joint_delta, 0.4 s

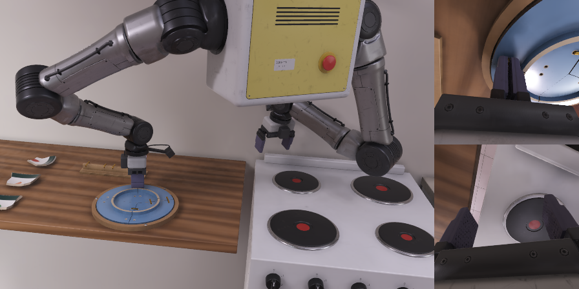R joints -15 19 -19 132 8 -99 27, 292 -194 114, 21 3 -98, 1 -100 -3, 94. L joints 45 54 -96 112 45 -64 -35, 322 259 33, -1 0 -100, -96 27 1, 3. Torso joints 671. Base. Camera -875 561 678, 84 -39 -38, -41 -91 5

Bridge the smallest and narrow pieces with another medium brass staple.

L497499500498496503501497 B500500500
